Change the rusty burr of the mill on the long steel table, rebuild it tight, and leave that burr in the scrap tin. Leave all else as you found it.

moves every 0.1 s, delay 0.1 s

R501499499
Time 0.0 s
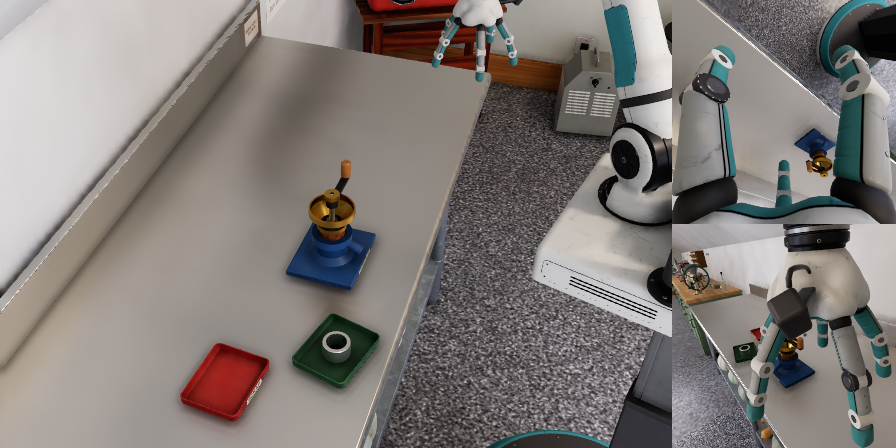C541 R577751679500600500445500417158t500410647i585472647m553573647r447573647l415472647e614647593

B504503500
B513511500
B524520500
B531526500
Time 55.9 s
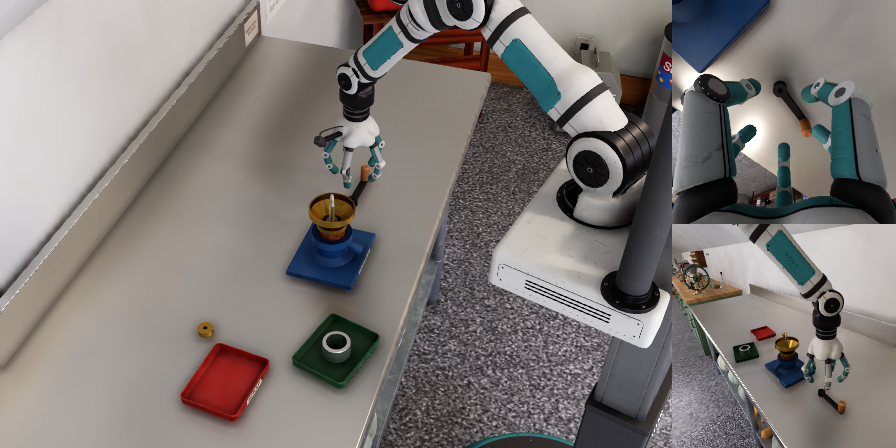C541 R512807652500600501533499594087t500444646i545485646m529539646r471539646l455485646e563674598

R494456472t500489500i511496500m507509500r493510500l489496500
R491461466t500489500i511496500m507510500r493510500l489496500
R490467461t500493500
R489473457t500498500m503504500l495499500
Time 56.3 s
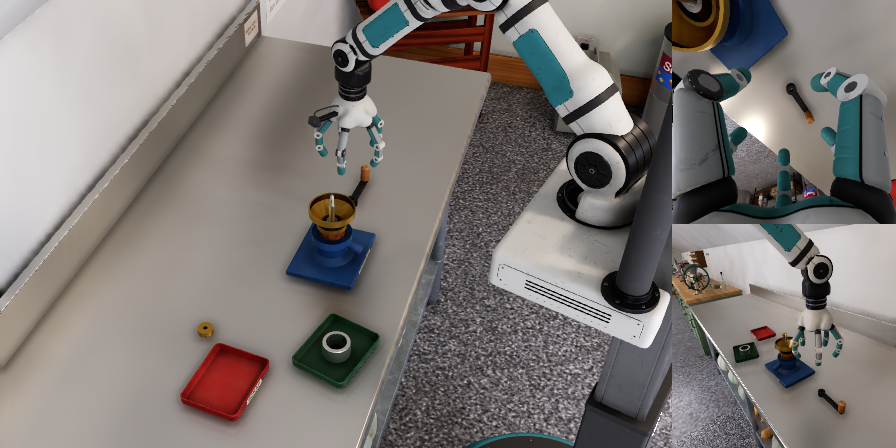C541 R509788640500600501533499594114t500429646i559481647m537550646r463551647l441481647e567660588

R488480453t500501500
R487486451t500502500i501500500
R487493450t500503500
R488499452t500503500
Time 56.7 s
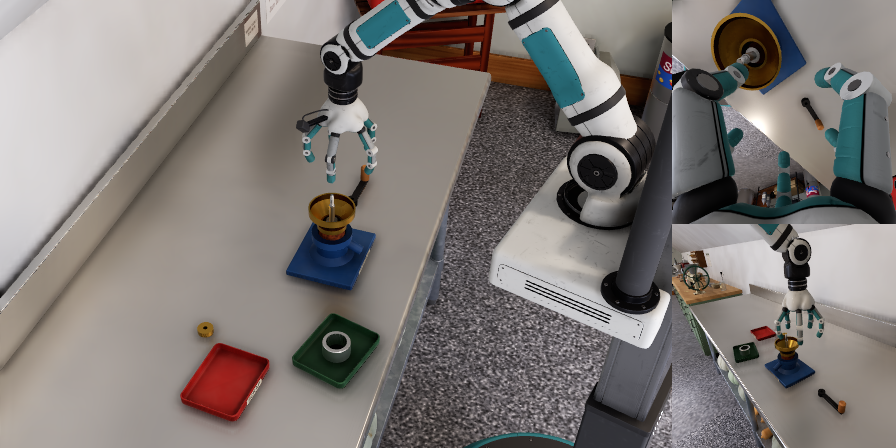C541 R503780621500600501533499594121t500428646i563479647m539554646r461554646l437480647e568652576

R491507462t500503500
R494511474t500503500
R498508488
R500502497t500502500
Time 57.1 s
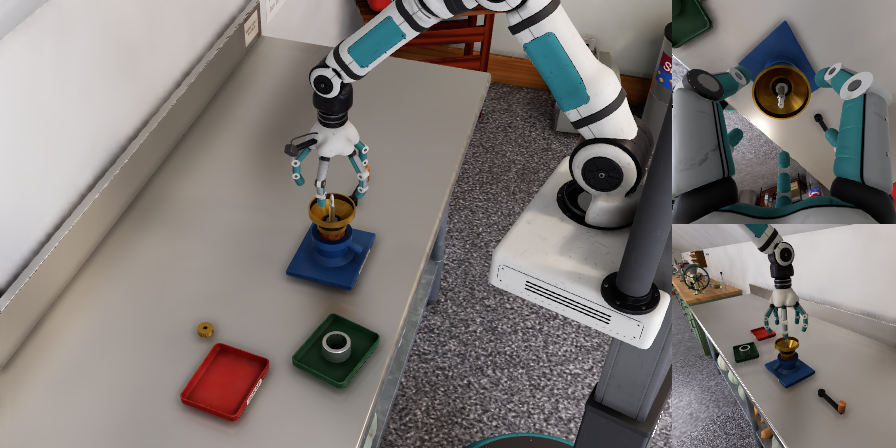C541 R499782604501600501533499594119t500431646i563479647m539554646r461554646l437480647e566651569

hold
hold
hold
R502511500
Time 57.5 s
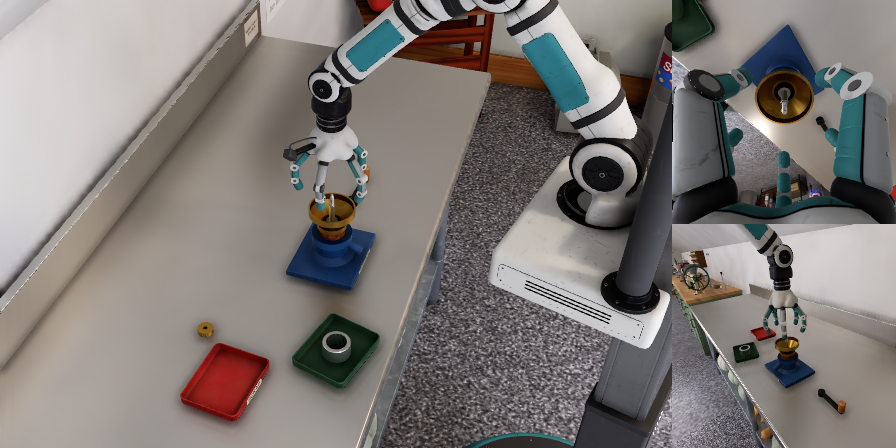C541 R498783603501600500533500594118t500433646i563479647m539554646r461554646l437480647e566651569

R502524501
R502532501
R501531501
R502525500
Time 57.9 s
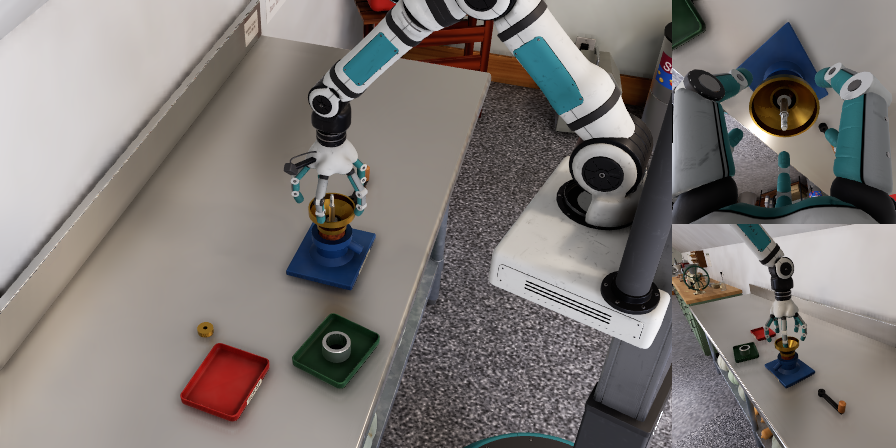C541 R499793603501600500533500594118t500433646i563479647m539554646r461554646l437480647e561655571

R502516500
R502507500
hold
R501499500
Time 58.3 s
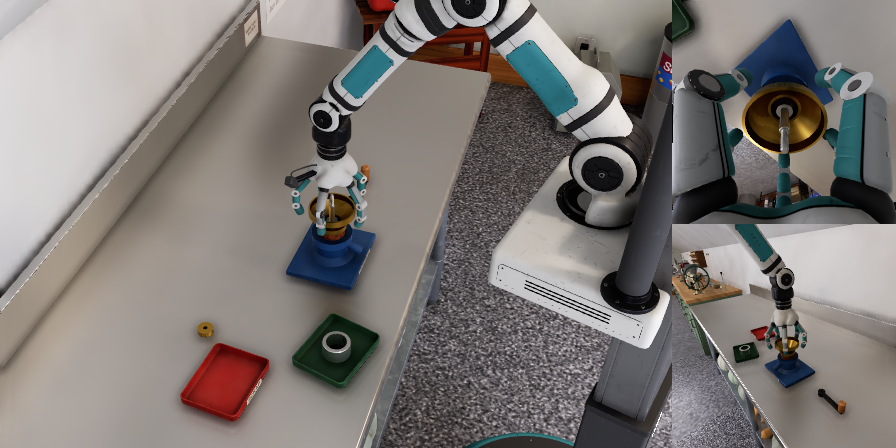C541 R499799603501600500533500594118t500433646i563479647m539554646r461554646l437480647e558659573

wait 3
Rt500504500i497501500m498497500r502496500l504501500
Rt500507500i493502500m496494500r504494500l507502500
Rt500510500i490503500m494492500r506491500l510503500
Rt500509500i489504500m493491500r507491500l510503500
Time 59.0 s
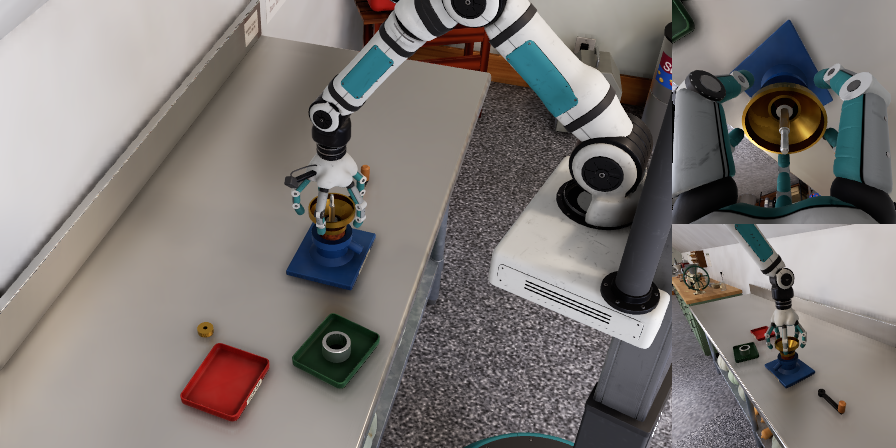C541 R499799603501600500533500594111t500437646i561480647m538551646r463551646l440481647e558659573

Rt500507500i495502500m497496500r503496500l505501500
Ri499500500m497496500r500500501l505501500
Rt500502500i495502500m497496500r503496500l505502500
Rt500507499i487504498m492489498r509488498l512504498
Rt500513498i480507496m488483496r513482496l519506496
Rt500513498i480507496m488483496l520507496
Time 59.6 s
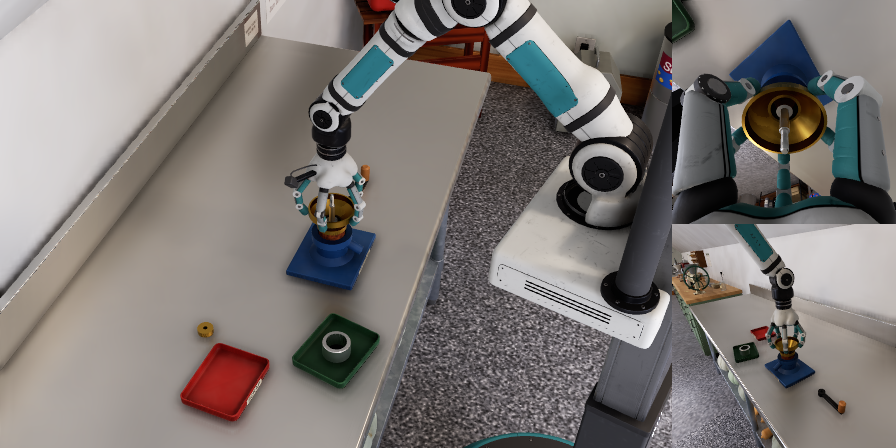C541 R499799603501600500533500594095t500445646i552483647m533545646r467544647l448483646e558659573

R502494500t500513498
R502486500
R501474500
R501460500
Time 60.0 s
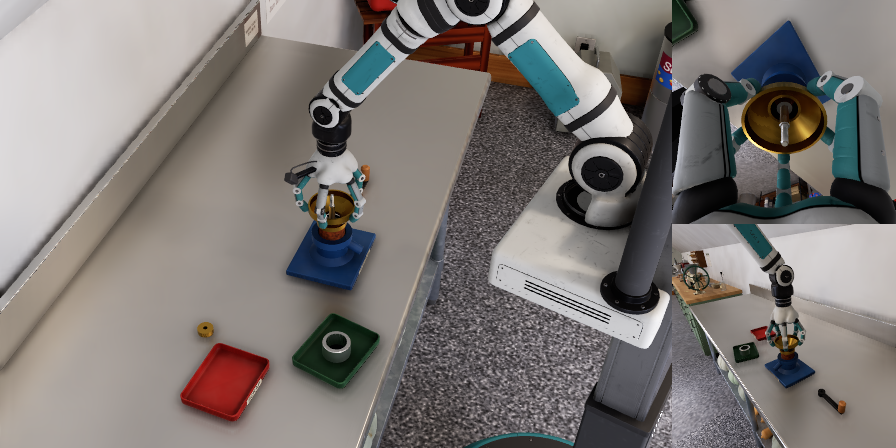C541 R499796603501600500533500594094t500445646i552483646m532544646r468544646l448483646e559658572

R502451500
R502449501
R498456495
R492468485
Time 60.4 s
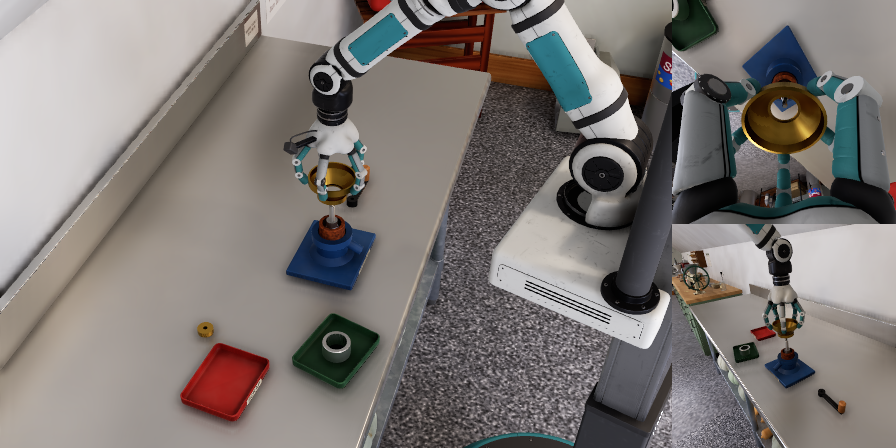C541 R499776603500600500533500594094t500445646i552483646m532544646r468544646l448483646e568649568

R485484473500499500500
R480499463
R478511458
R478519458
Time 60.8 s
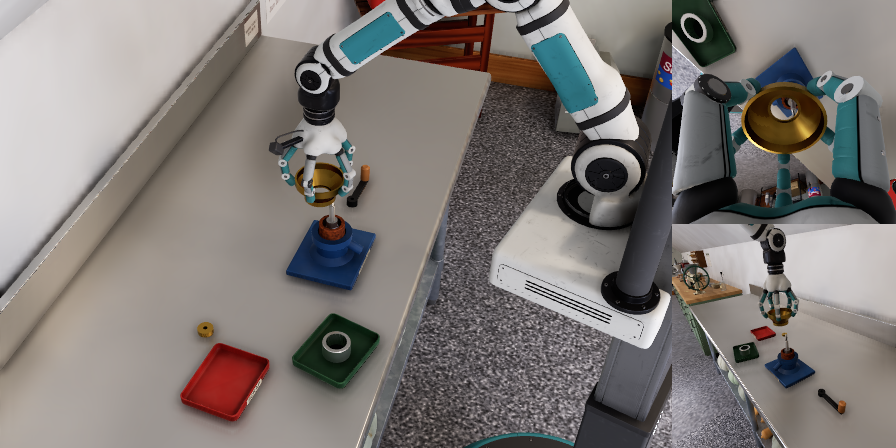C541 R491772590500600501532499595094t500445646i552483646m532544646r468544646l448483646e568647562

R480525461
R482531464
R483535469499499501500
R486540473
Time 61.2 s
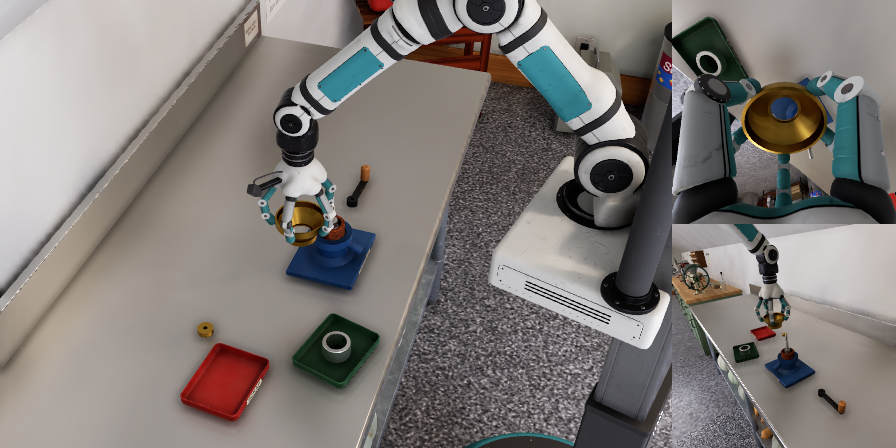C541 R482784573501600501532499595094t500445646i552483646m532544646r468544646l448483646e559653557

R489543478
R493546483
R496543489
R499535495
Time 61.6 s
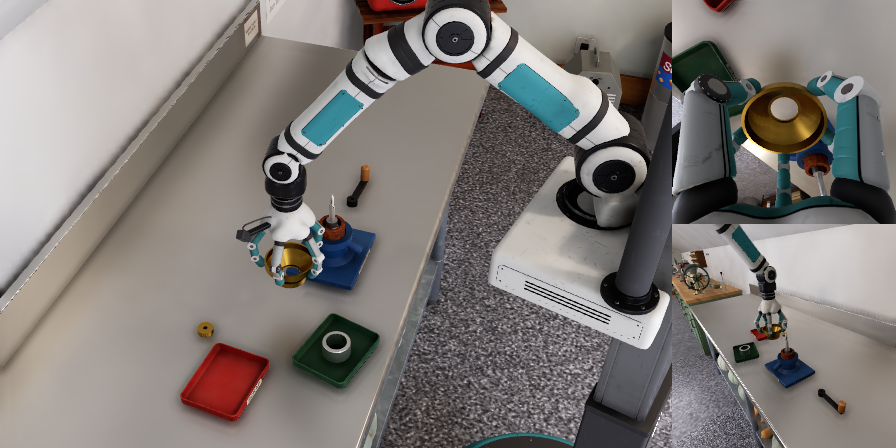C541 R477803564501600500531500595094t500445646i552483646m532544646r468544646l448483646e547664554

R500522499
hold
R502500500
hold
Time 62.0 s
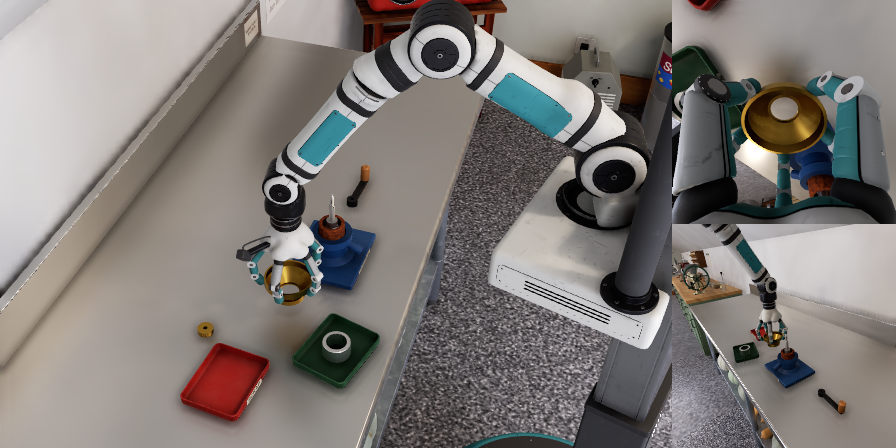C541 R477812564500600500531500595094t500445646i552483646m532544646r468544646l448483646e542671554

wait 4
R501498501
hold
hold
hold
R502507501
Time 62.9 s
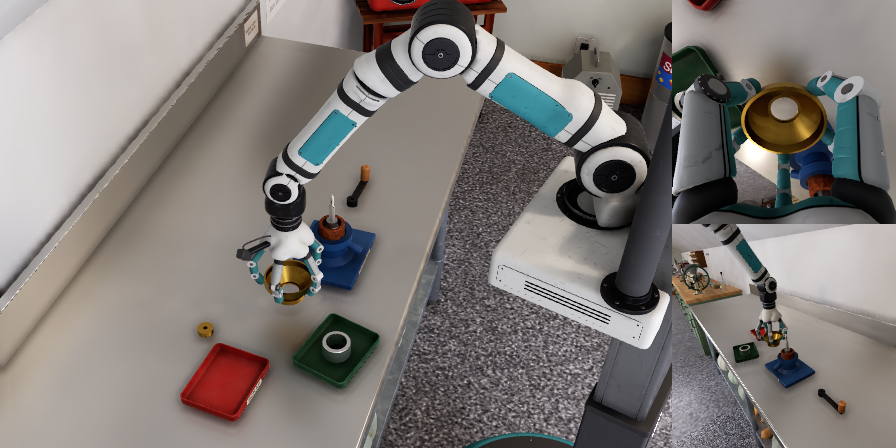C541 R477812564500600500531500595094t500445646i552483646m532544646r468544646l448483646e542671554

R502516501
R502522500
R501521500
R502517500
